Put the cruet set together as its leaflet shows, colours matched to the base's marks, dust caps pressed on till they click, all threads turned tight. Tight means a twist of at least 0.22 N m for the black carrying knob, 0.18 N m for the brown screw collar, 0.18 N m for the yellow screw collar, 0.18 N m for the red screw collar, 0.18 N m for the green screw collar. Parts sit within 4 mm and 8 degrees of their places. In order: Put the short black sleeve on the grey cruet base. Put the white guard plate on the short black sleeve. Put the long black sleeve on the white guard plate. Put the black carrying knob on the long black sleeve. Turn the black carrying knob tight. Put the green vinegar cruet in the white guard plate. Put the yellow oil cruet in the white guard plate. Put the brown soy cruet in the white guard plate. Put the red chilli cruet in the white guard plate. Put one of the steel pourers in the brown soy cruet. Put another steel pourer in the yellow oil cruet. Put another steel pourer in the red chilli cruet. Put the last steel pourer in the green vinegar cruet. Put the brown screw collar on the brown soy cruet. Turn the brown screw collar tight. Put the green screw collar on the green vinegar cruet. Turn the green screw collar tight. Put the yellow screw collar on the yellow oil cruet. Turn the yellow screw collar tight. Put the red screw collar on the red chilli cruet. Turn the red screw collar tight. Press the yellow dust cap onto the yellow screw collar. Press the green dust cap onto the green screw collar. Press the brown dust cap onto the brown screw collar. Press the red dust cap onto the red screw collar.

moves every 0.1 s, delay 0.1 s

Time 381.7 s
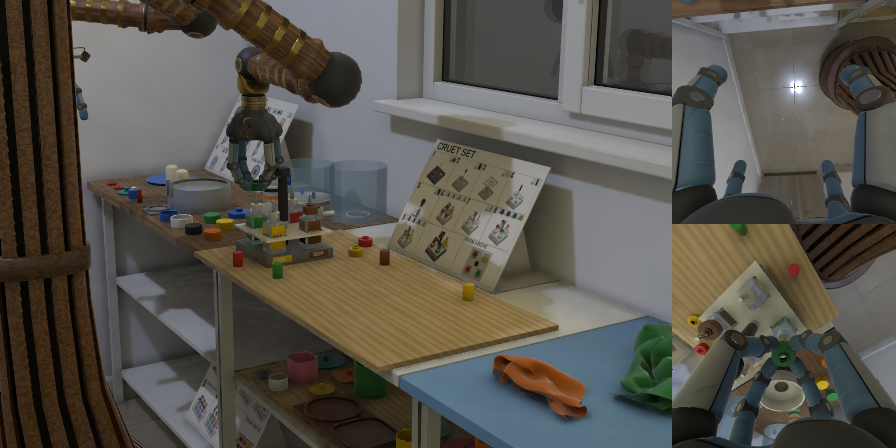C514 R453626840500600500439500579029t500476678i524499678m500525678r475500677e500554747 L308595920500600500595500468195t500610679i610500679m500390679r390500679e411532912

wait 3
R500500498
R499502498
R499504498e501499501
R499505498
R499504498
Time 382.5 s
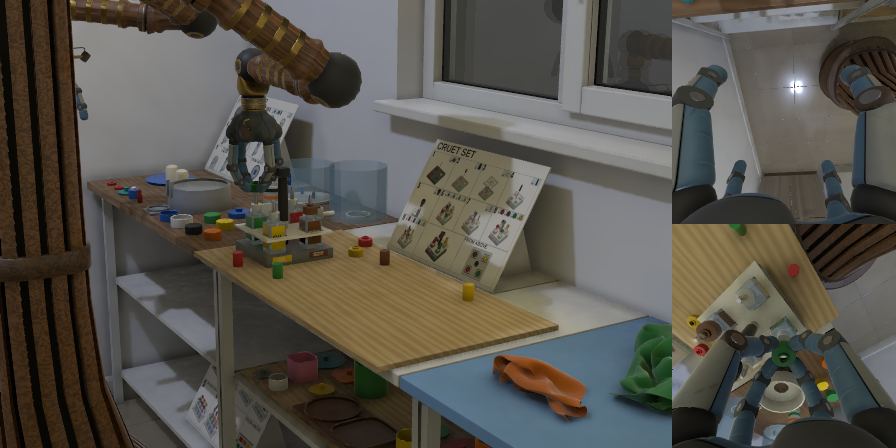C514 R453627840500600500439500579029t500476678i524499678m500525678r475500677e500554747 L308595920500600500595500468195t500610679i610500679m500390679r390500679e411532912

R499504499
R500504499t499508496i489501495
R500505499
R499505498
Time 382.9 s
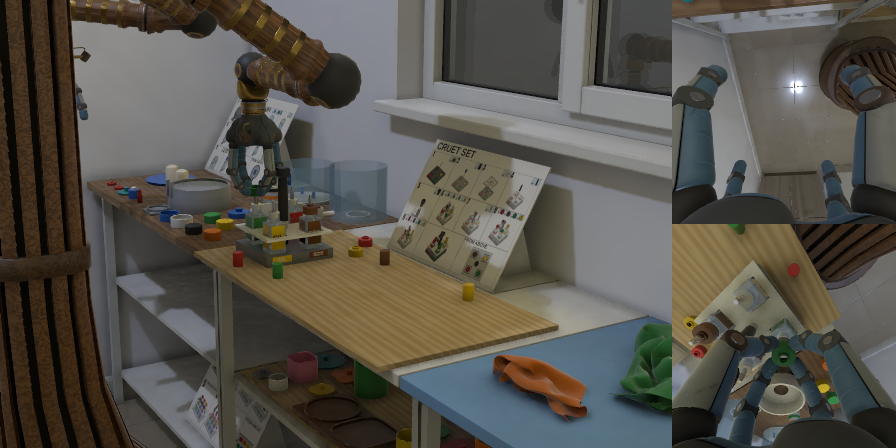C514 R453629840500600500439500579029t500476678i524499678m500525678r475500677e500555747 L308595920500600500595500468195t500610679i610500679m500390679r390500679e411532912

R499504498
R500504498
R500505499
R499505499
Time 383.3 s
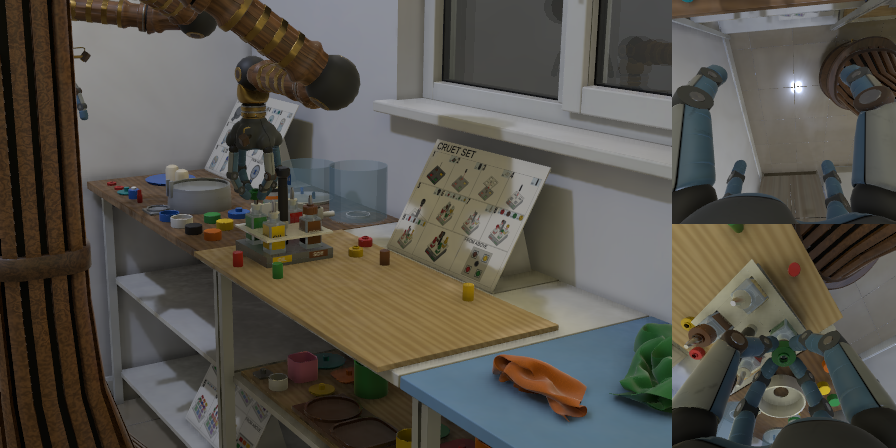C514 R453632839500600500439500579029t500476678i524500678m500525678r475500677e500555747 L308595920500600500595500468195t500610679i610500679m500390679r390500679e411532912

R499504498
R499504498
R500504499
R500504499
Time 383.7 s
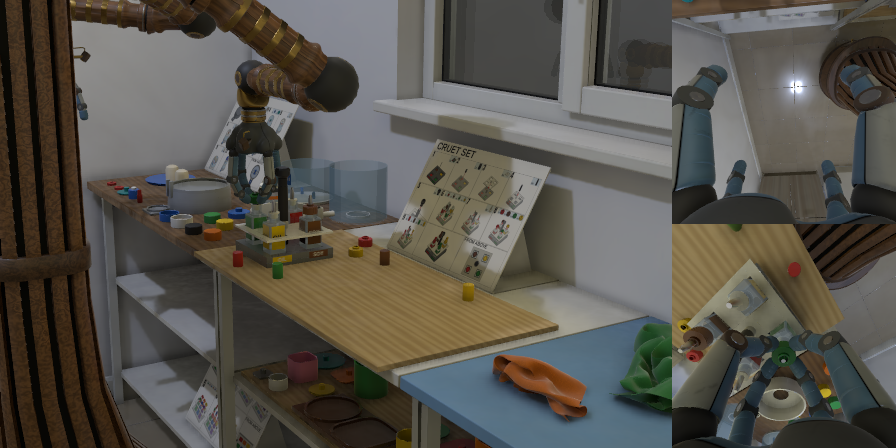C514 R453634839500600500439500579029t500476678i524500678m500525678r475500677e499556746 L308595920500600500595500468195t500610679i610500679m500390679r390500679e411532912

R500504499
R500504499
R500505498
R500499499
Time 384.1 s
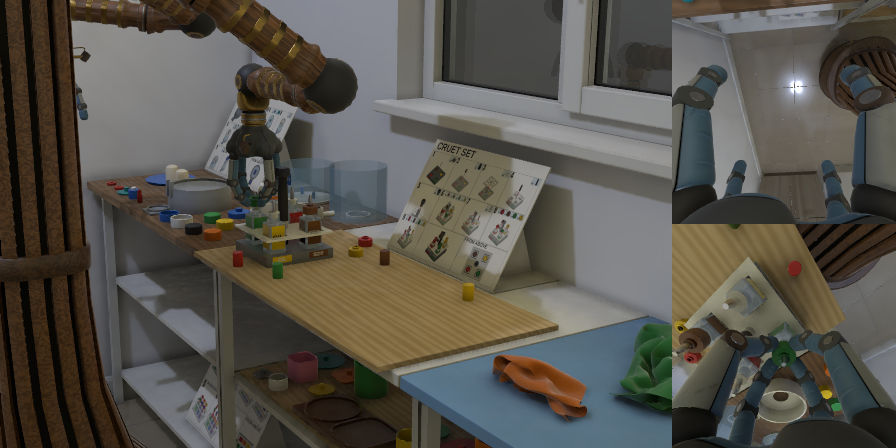C514 R453636840500600500439500579029t500476678i524500678m500524678r475500677e498557746 L308595920500600500595500468195t500610679i610500679m500390679r390500679e411532912

R500498499t499508496i488500494r506500498
hold
hold
hold
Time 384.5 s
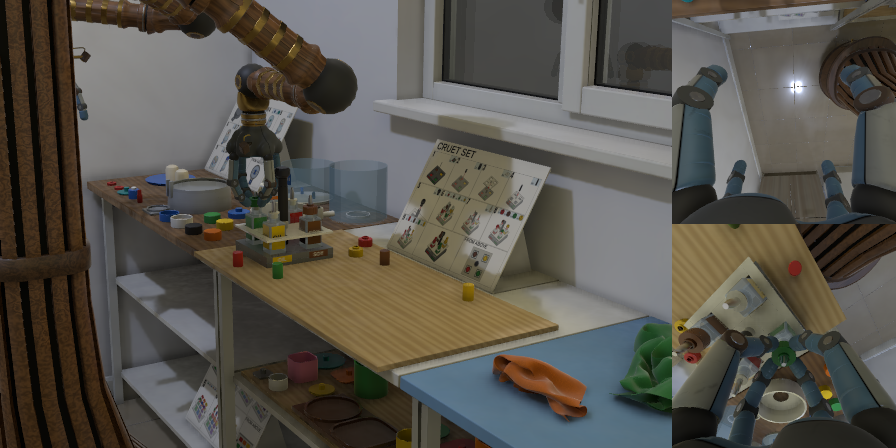C514 R453636840500600500439500579029t500476678i524500678m500525678r475500677e498557746 L308595920500600500595500468195t500610679i610500679m500390679r390500679e411532912

hold
Rt499508496i490500495m500490495
Rt500503498i495500498m500495498r503500499
Rt500499500i501500500m500501500r499500500
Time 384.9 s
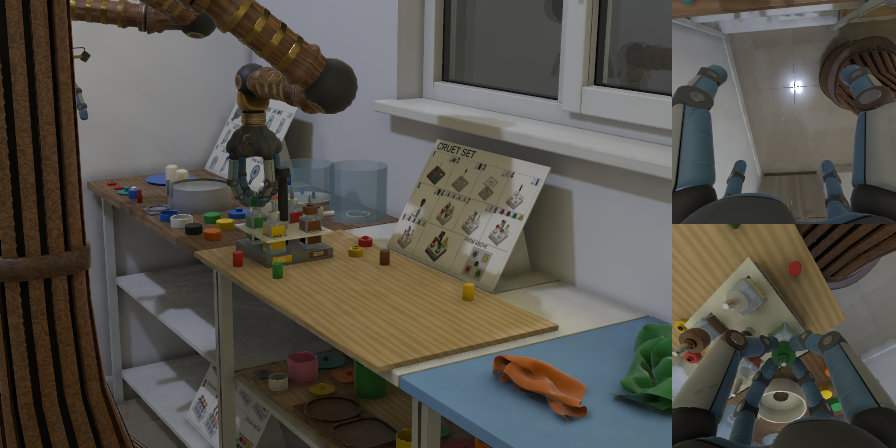C514 R453636840500600500439500579029t500476678i524500678m499525678r474500677e498557746 L308595920500600500595500468195t500610679i610500679m500390679r390500679e411532912

Rt500499500
Rt500498500i502500500m500502500r498500500
Rt500498500i502500500m500502500r498500500
Rt500497500i503500500m500503500r496500500
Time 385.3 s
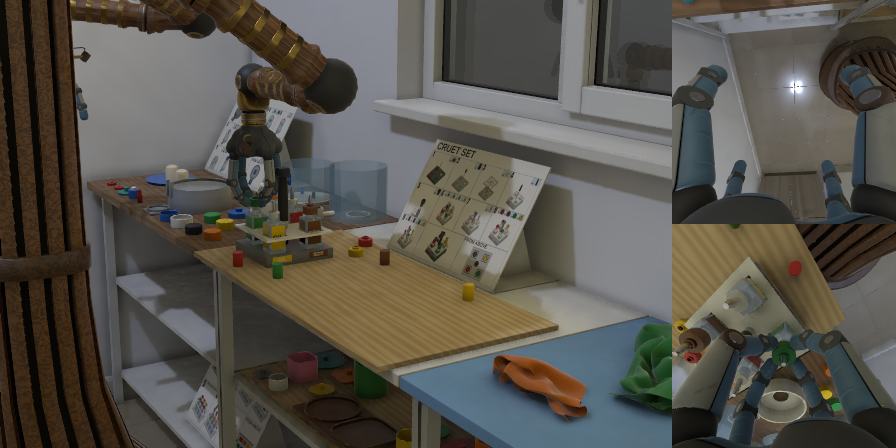C514 R453636840500600500439500579033t500474678i526500678m499527678r473500678e498557746 L308595920500600500595500468195t500610679i610500679m500390679r390500679e411532912

Rt500497500i504500500m500503500r497500500
Rt500497500i504500500m500503500
Rt500497500r499500500
Rt500498501r499500501
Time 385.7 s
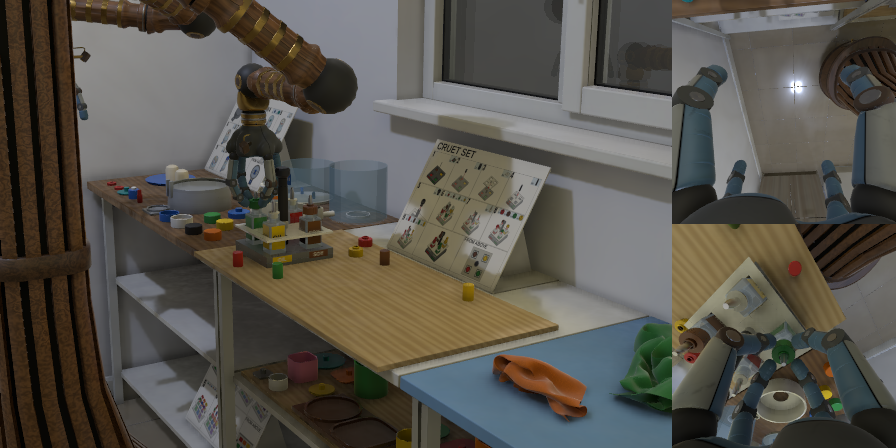C514 R453636840500600500439500579040t500471678i529500678m499530678r470500678e498557746 L308595920500600500595500468195t500610679i610500679m500390679r390500679e411532912

Ri501500501m501501501
Ri501500500
R500497498500497500500
R500494499500492500500
R500491499501490500500
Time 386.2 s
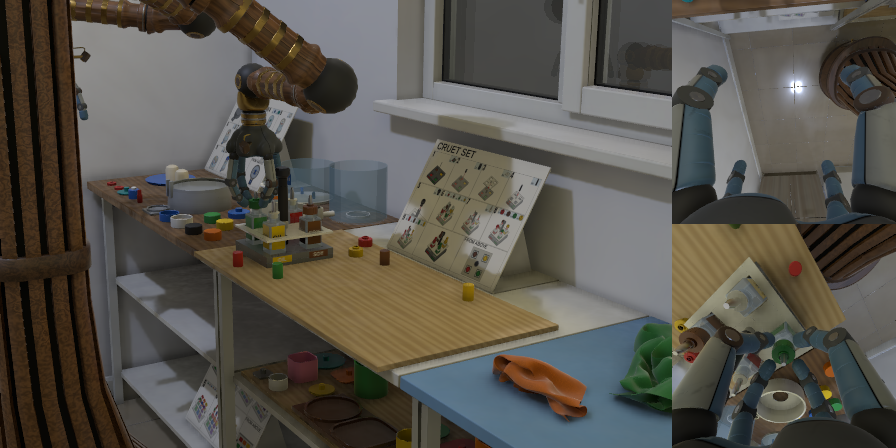C514 R453635839500600500438500578043t500468679i531500679m500531679r468500679e499557746 L308595920500600500595500468195t500610679i610500679m500390679r390500679e411532912

R499491499501489500500
R499494498500492500500
hold
hold
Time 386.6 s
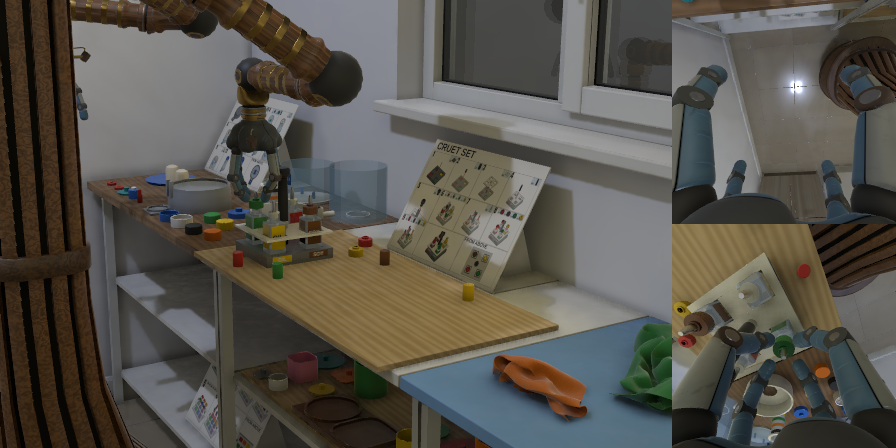C514 R453632840500600500427500568043t500469679i531500678m500531679r468500679e501553747 L308595920500600500595500468195t500610679i610500679m500390679r390500679e411532912

hold
R500499499
hold
R500499500
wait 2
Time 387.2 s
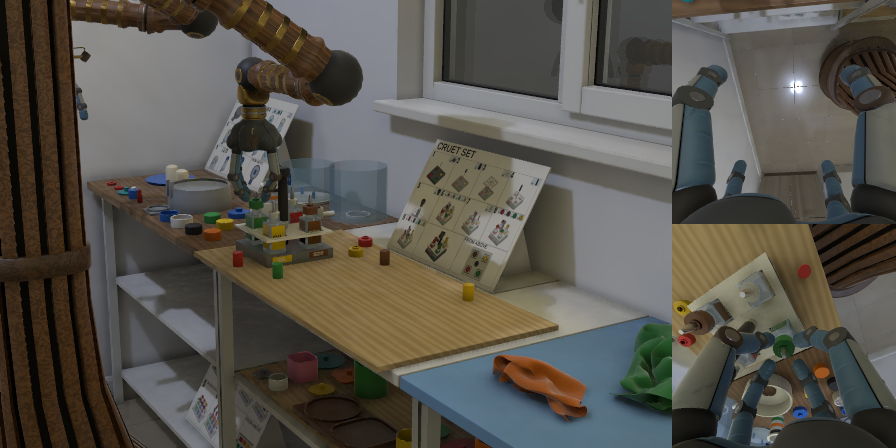C514 R453632840500600500427500568043t500469679i531500678m500531679r468500679e501553748 L308595920500600500595500468195t500610679i610500679m500390679r390500679e411532912

Rt500502499m500498499r501500500
Rt500506499i494500500m500494499r506500500
Rt500505500i490500500m500494500r510500500
Rt500504500i496500500r505500500
Rt500504500i495500500m500495500r505500500
Rt500501500i499500500m500499500r501500500
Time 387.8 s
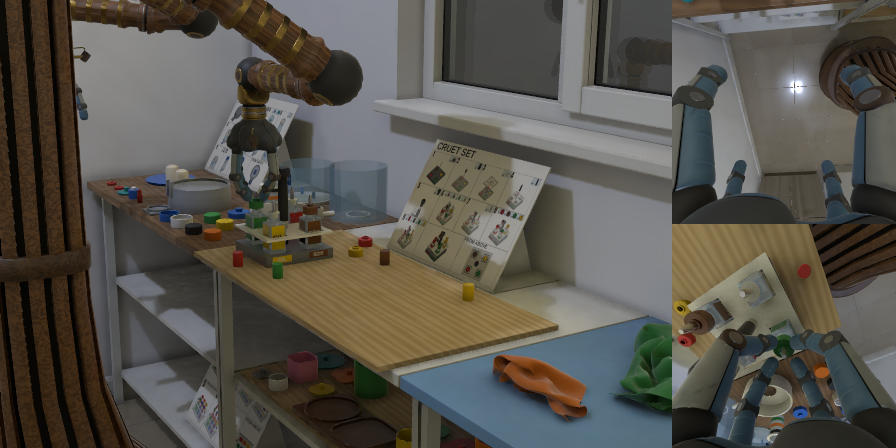C514 R453632840500600500427500568034t500473679i526500679m500527679r475500679e501553748 L308595920500600500595500468195t500610679i610500679m500390679r390500679e411532912

Rt500503499i494500498m500495498r506500498
Rt500502500i498500500m500498500r502500500
Rt500502499i497500498m500496498r504500498
Rt500499501i502500501m500501501r499500501
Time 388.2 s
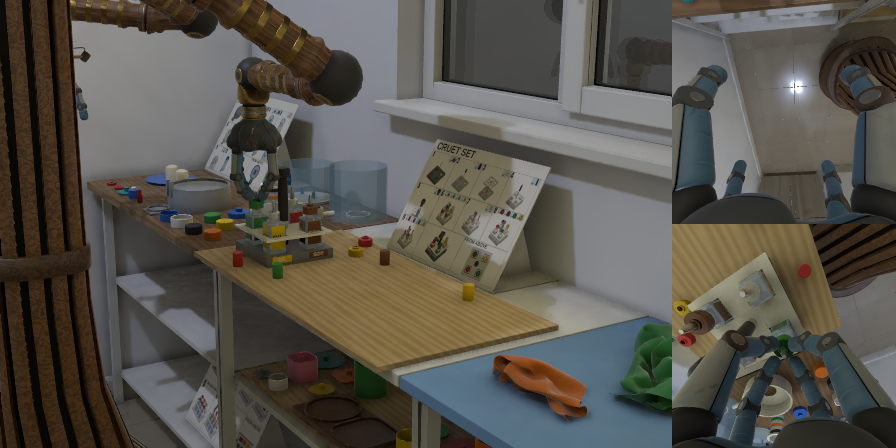C514 R453632840500600500427500568027t500476678i522500678m500523678r479500678e501553748 L308595920500600500595500468195t500610679i610500679m500390679r390500679e411532912

Rt500499500i499500500m500499500r501500500
Rt500503499i495500498m500495498r505500498
Rt500500501i501500500m500500501r499500500
Rt500501500i499500500m500499500r501500500
Rt500499501i504500502m500503502r496500502
R499502498t500501500i501500501
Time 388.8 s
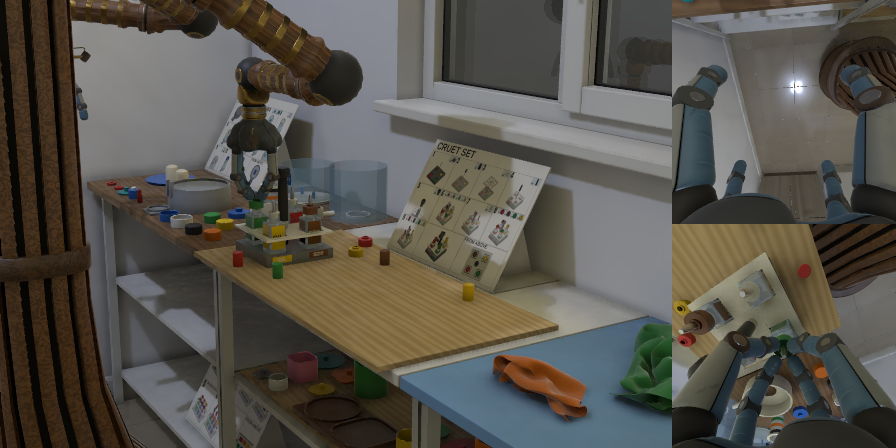C514 R453632840500600500427500568022t500478678i520500677m500520678r481500677e501553748 L308595920500600500595500468195t500610679i610500679m500390679r390500679e411532912

R499506498500501500500i501500501
R500506499500515500500
R500503499500534500500
R500503498500540500500e483523492
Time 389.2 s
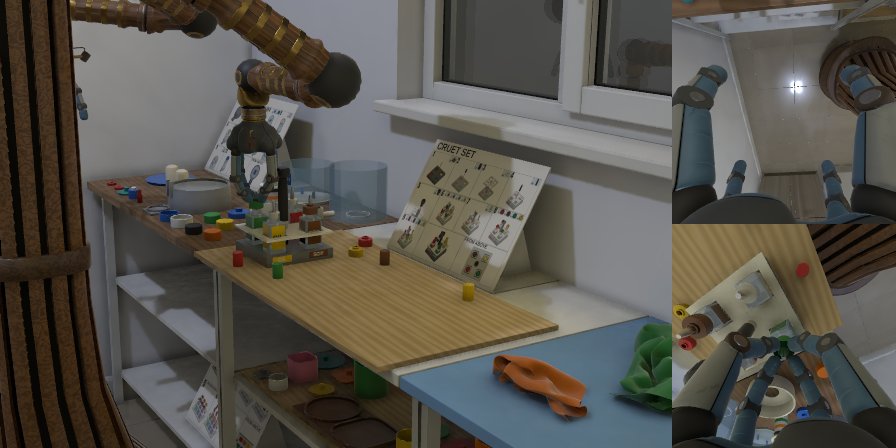C514 R453633840500600500433500575023t500478679i522499679m501521679r480501678e499555747 L308595920500600500595500468195t500610679i610500679m500390679r390500679e411532912

R500503498500536500500i500501500m499500500r498499501
R499500498500524500500
R499496498i500502500
R500496498500487500500i500501500r498498501
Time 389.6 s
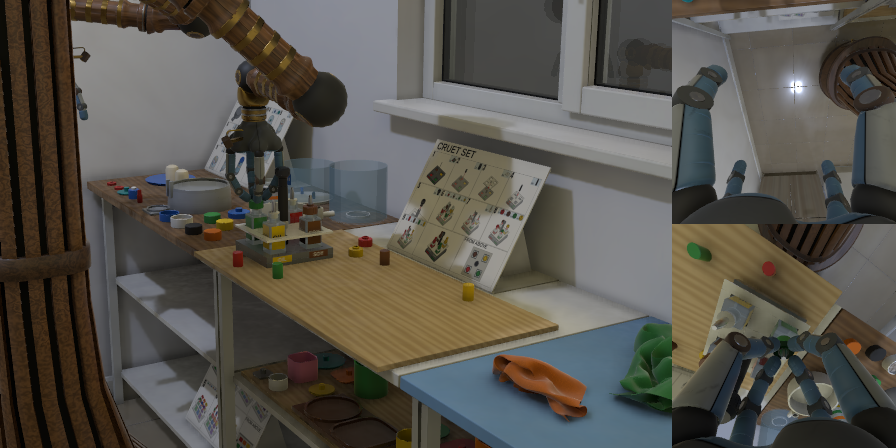C514 R453633840500600500477500597024t500478679i522500679m500522679r479501678e493564744 L308595920500600500595500468195t500610679i610500679m500390679r390500679e411532912

R500497499500466500500r499499500
R500498499500460500500r500501500e519473512
R500499498500464500500r501501500
R500502498500477500500
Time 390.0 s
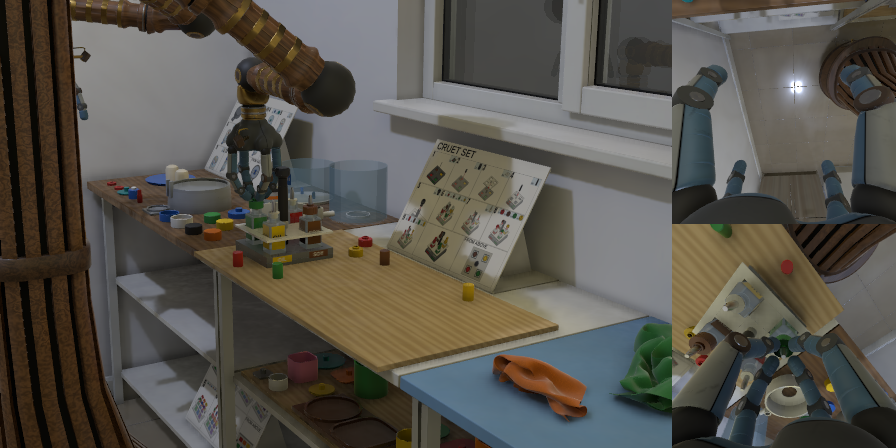C514 R453632840500600500442500582023t500479679i522501679m500522679r477499679e498557746 L308595920500600500595500468195t500610679i610500679m500390679r390500679e411532912

R499506499
R499505499500514500500
R499503498500535500500
R500503498500541500500m500501500e483525491
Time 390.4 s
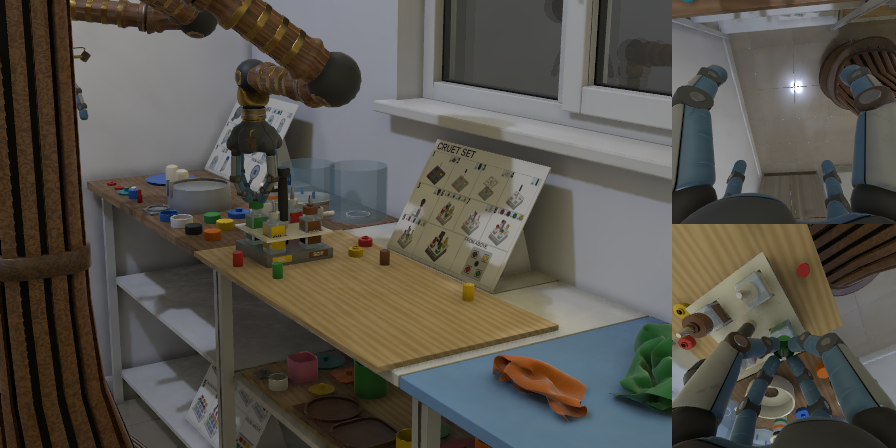C514 R453633840500600500433500574023t500479679i521500678m500521679r478500679e499555747 L308595920500600500595500468195t500610679i610500679m500390679r390500679e411531912

R500503498500537500500
R500500498500524500500t500499500
R499496498
R499496498500488499500
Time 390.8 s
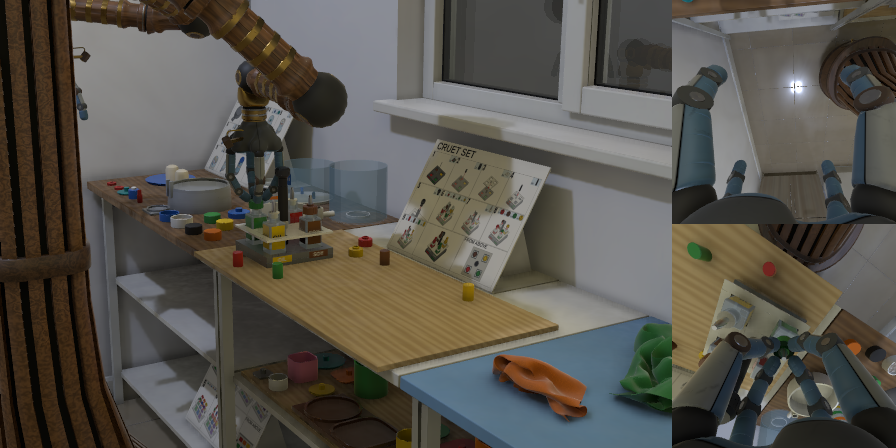C514 R453633840500600500475500597023t500479679i521500678m500521678r478501679e493564744 L308595920500600500595500468195t500610679i610500679m500390679r390500679e411532912

R500497499500467499500
R500498499500460500500t500501500e519473511
R500499499500465501500
R500502499500478501500
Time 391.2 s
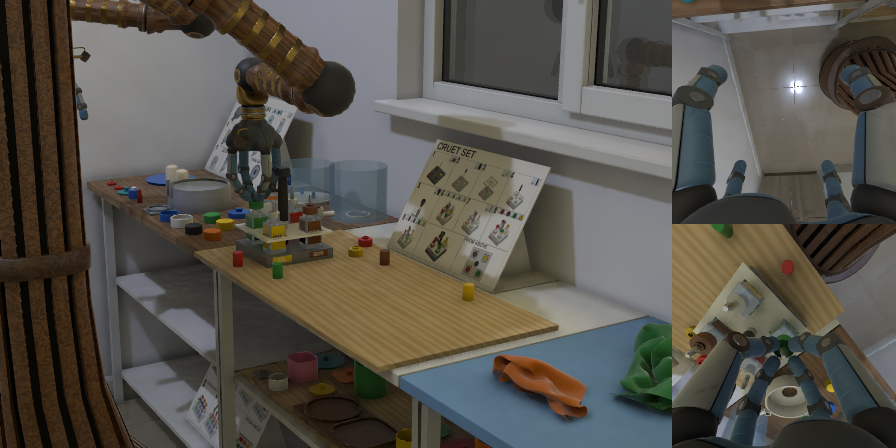C514 R453632840501600500442501581024t500478679i522500679m500522678r478500679e498557747 L308595920500600500595500468195t500610679i610500679m500390679r390500679e411532912

R499506498
R499505498500513500500
R499503498500534500500
R500503498500541500500i500500501e483524491
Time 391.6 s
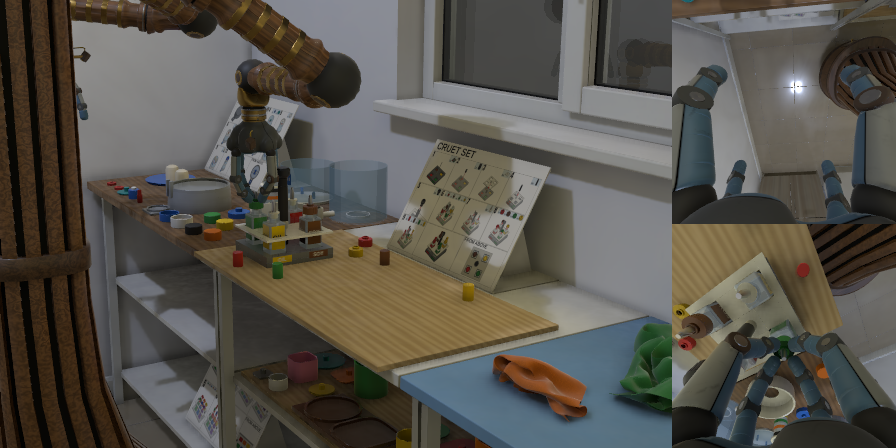C514 R453633840500600500433500574023t500479679i521500678m500522678r478500679e499555747 L308595920500600500595500468195t500610679i610500679m500390679r390500679e411531912

R500503498500537500500r500499500
R499500498500524500500t500499501i501500501m499500501
R499496498
R500496499500488499500t500499500
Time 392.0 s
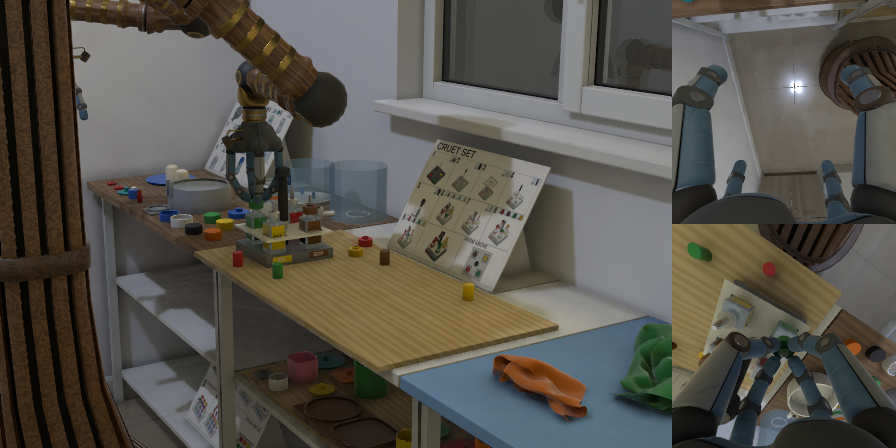C514 R453633840500600500477500597024t500479679i521500679m500522679r478501679e493564744 L308595920500600500595500468195t500610679i610500679m500390679r390500679e411532912

R500497499500467499500
R499498499500460500500e519474510
R500499498500465501500t500501500
R500502498500478501500
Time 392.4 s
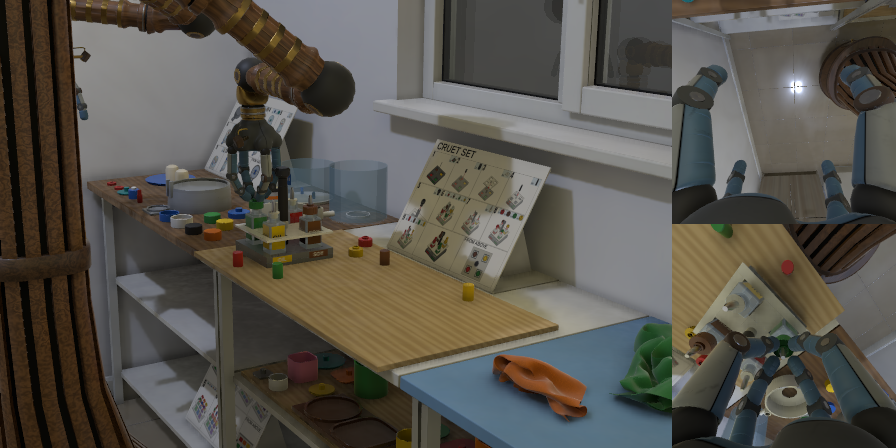C514 R453632840501600500448501586025t500478679i522500679m499522679r478500679e498557747 L308595920500600500595500468195t500610679i610500679m500390679r390500679e411532912

R499506499
R500505499501513500500
R500503498500534500500i500500499m500500499e486520493
R500503498500541500500r499500500
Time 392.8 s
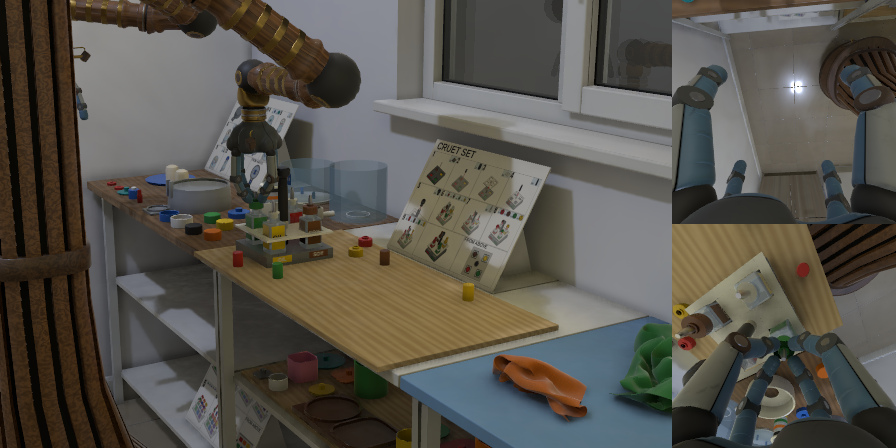C514 R453633840500600500429500570023t500479679i522500679m500521679r479500679e499555747 L308595920500600500595500468195t500610679i610500679m500390679r390500679e411531912

R499503498500537500500t500499500
R499500498500524500500i499501500
R499496498r499500501
R500495499500488500500
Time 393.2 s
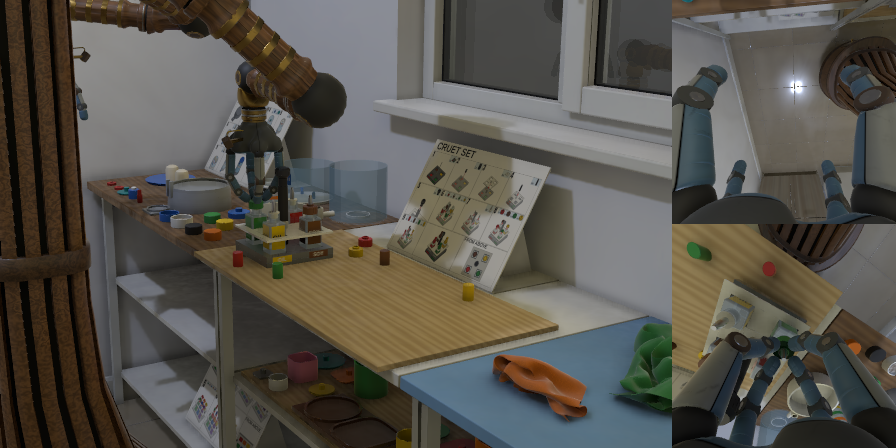C514 R453633840500600500477500597024t500478679i522500679m500522678r478500678e493564743 L308595920500600500595500468195t500610679i610500679m500390679r390500679e411532912

R500497499500467500500e519477510
R500499499500460500500r501500500
R500499499500465500500
R500501498500478500500t500501500
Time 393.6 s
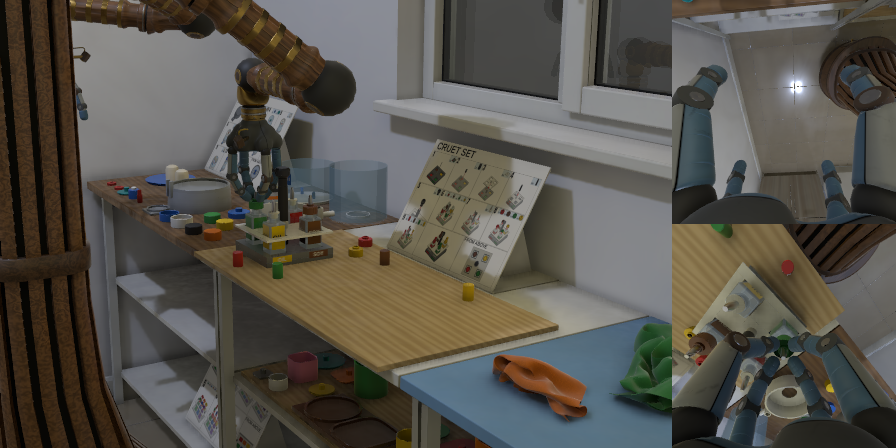C514 R453632840500600500442500581024t500478679i521500679m500522678r478500679e499557747 L308595920500600500595500468195t500610679i610500679m500390679r390500679e411532912

R499505498
R499505498500513500500
R499503498500534500500m500500501
R500503499501541500500i501500501e482524491
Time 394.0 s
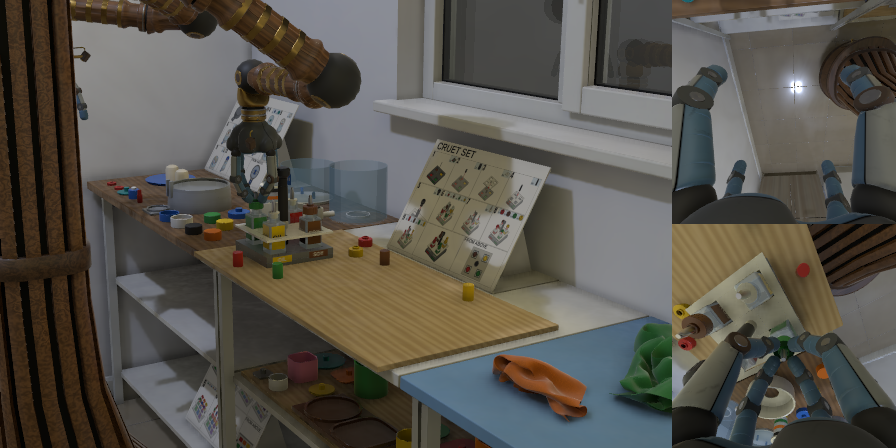C514 R453633840500600500433500574024t500478679i521500678m500521678r478500679e499555747 L308595920500600500595500468195t500610679i610500679m500390679r390500679e411532912

R500503498501537500500
R499500498500524500500i501501501r500499500
R499496499m500501500
R500496499500488500500
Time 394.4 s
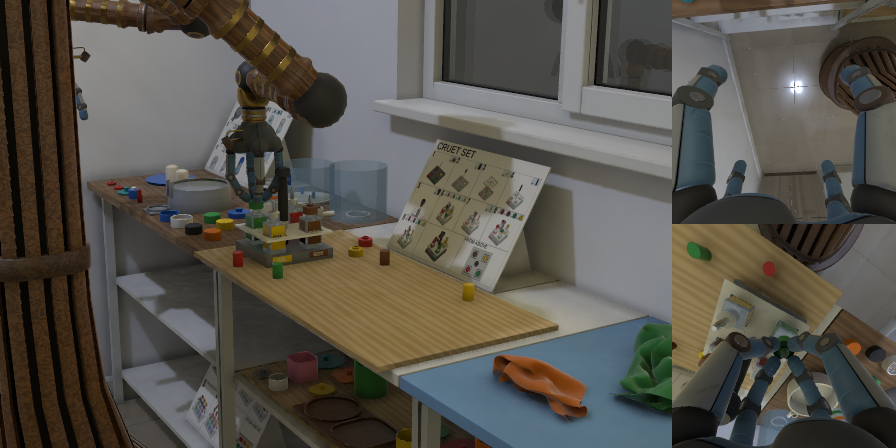C514 R453633840500600500477500597023t500478679i522499679m500521679r478501679e493564743 L308595920500600500595500468195t500610679i610500679m500390679r390500679e411532912

R500497499500467500500
R500498498500460500500e520473511
R500499498500465500500
R500502499500478500500
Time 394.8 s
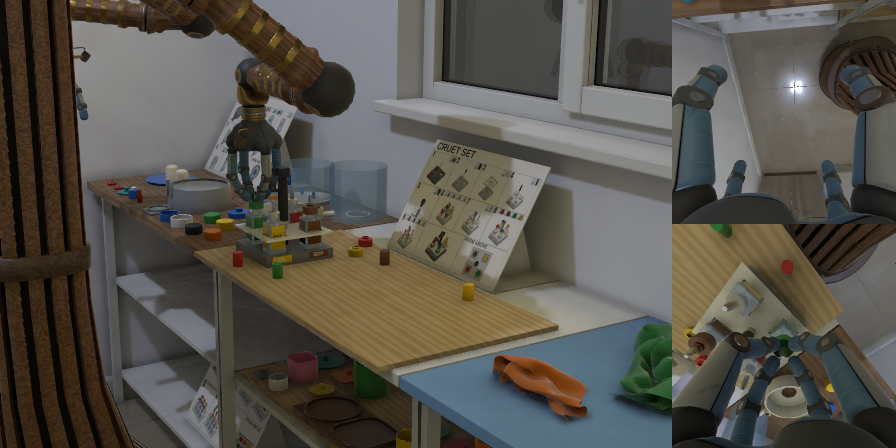C514 R453632840500600500442500581024t500479679i522500679m500522679r478500679e498557746 L308595920500600500595500468195t500610679i610500679m500390679r390500679e411532912

R499506499500491500500
R499505498
hold
Rt500499500r500501500
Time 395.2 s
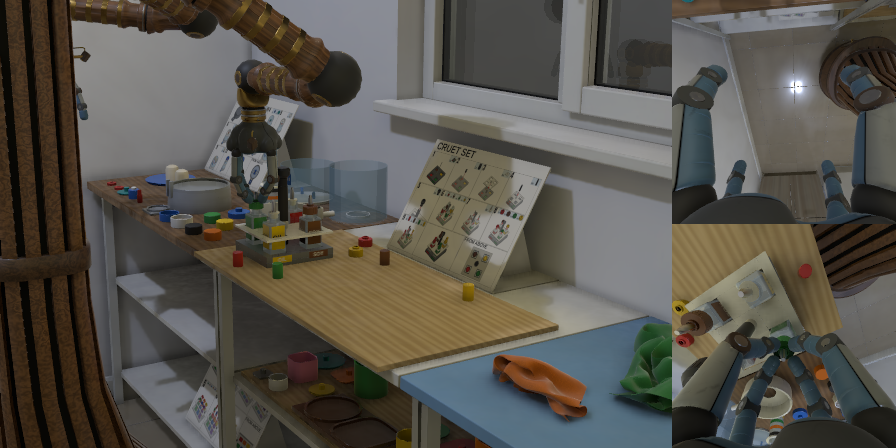C514 R453633840500600500426501568024t500479679i522500679m500522679r478499679e500554748 L308595920500600500595500468195t500610679i610500679m500390679r390500679e411532912

hold
Ri500499500m501500500
R500503498500515500500
R500503498500535500500
R500502498501541500500e482524491
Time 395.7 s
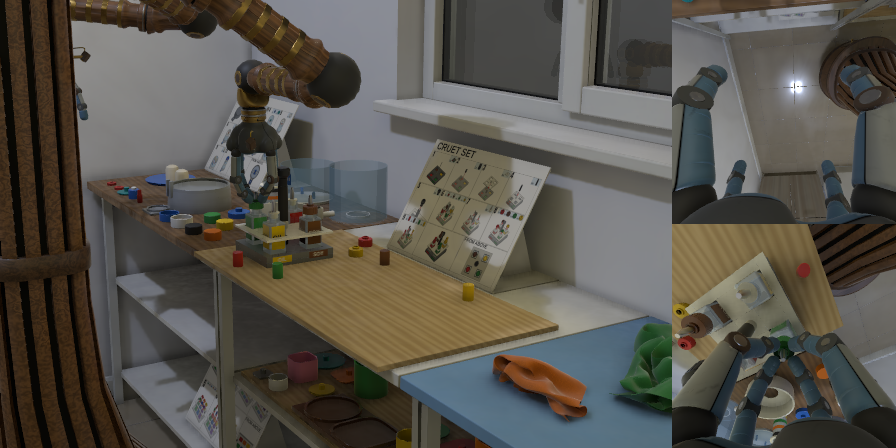C514 R453634840500600500433500574024t500478679i521499679m500522679r478500679e499555747 L308595920500600500595500468195t500610679i610500679m500390679r390500679e411532912

R499502498501537500500
R499500498500524500500i501501500
R500496499m499499500
R500495499500488500500r501498500
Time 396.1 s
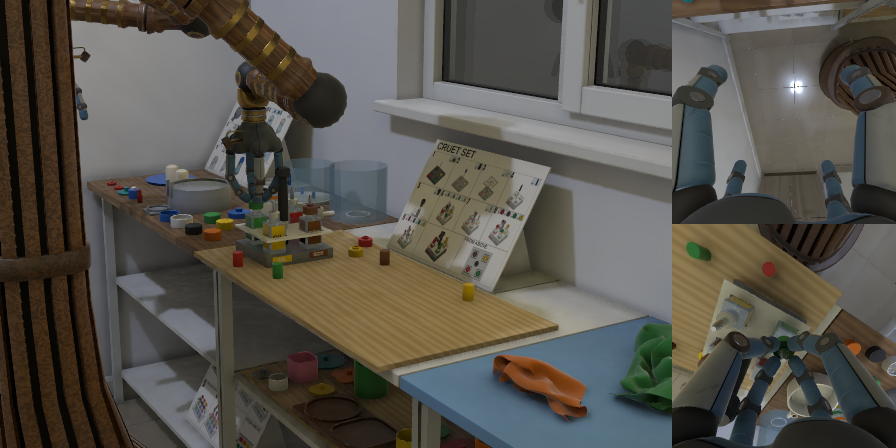C514 R453633840500600500477500597024t500478679i522499679m501522679r478501679e493564743 L308595920500600500595500468195t500610679i610500679m500390679r390500679e411532912

R500497499500467500500i500501500m499500500r500499500
R500499498500461500500e519474511
R500499498500465500500
R499501499500477500500
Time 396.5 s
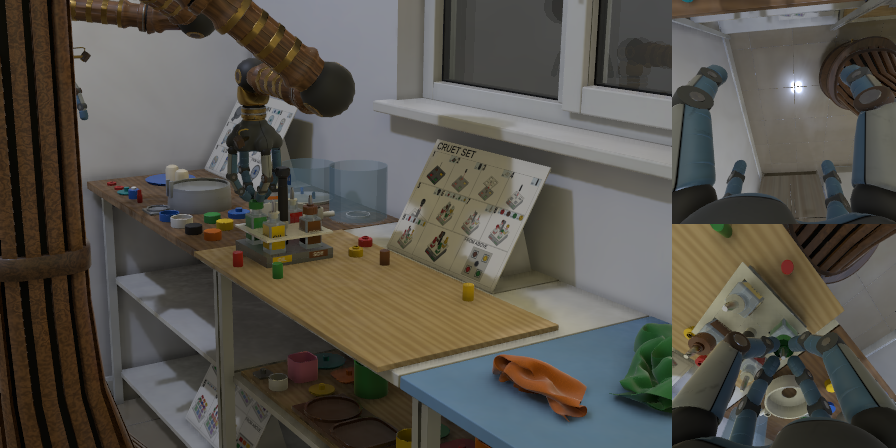C514 R453633840500600500448500585024t500478679i522500679m500521679r478500679e498557746 L308595920500600500595500468195t500610679i610500679m500390679r390500679e411532912

R499505499
R500505498501513500500
R500503498501534500500
R500502498500541500500e482525492
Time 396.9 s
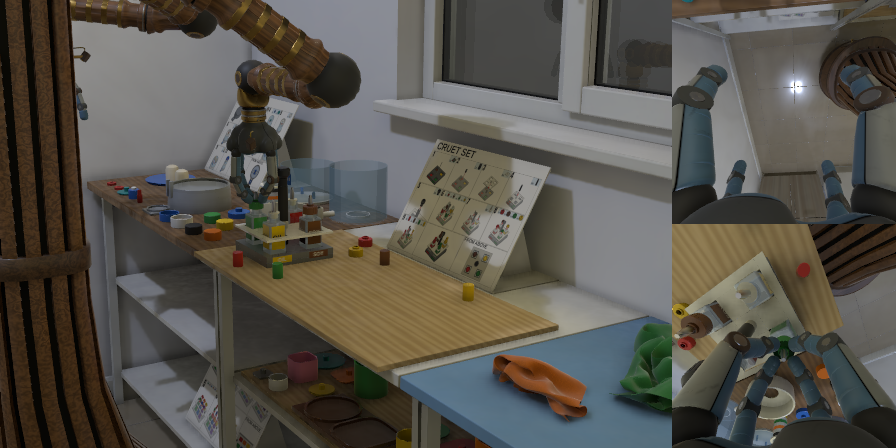C514 R453634840500600500429500570024t500478679i522500679m500522679r478500679e499555747 L308595920500600500595500468195t500610679i610500679m500390679r390500679e411532912

R500502498500537500500
R499500499500524500500
R499495499500510500500
R499495498500488500500i499500500
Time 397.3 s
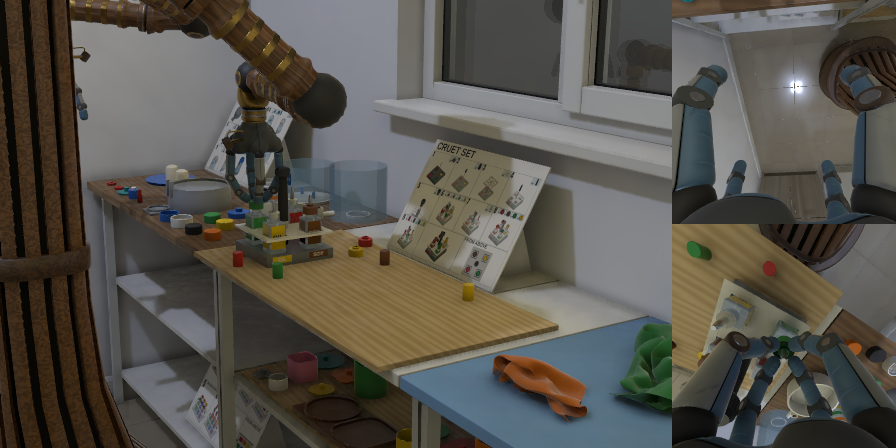C514 R453634840500600500476500597024t500478679i522500679m500522679r478500679e493564744 L308595920500600500595500468195t500610679i610500679m500390679r390500679e411532912

R500497498500467500500e518477509
R500499499500461500500
R500499499500465500500
R500502498500477500500
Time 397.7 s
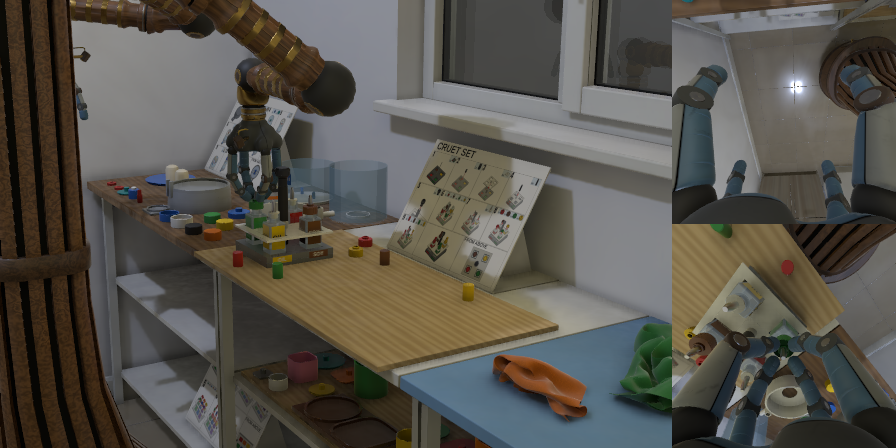C514 R453633840500600500442500582025t500478679i521500679m500522679r478500679e498557746 L308595920500600500595500468195t500610679i610500679m500390679r390500679e411532912

R499505498i501500500
R499505499500513500500
R500503499500534500500e486520493
R500502498501541500500
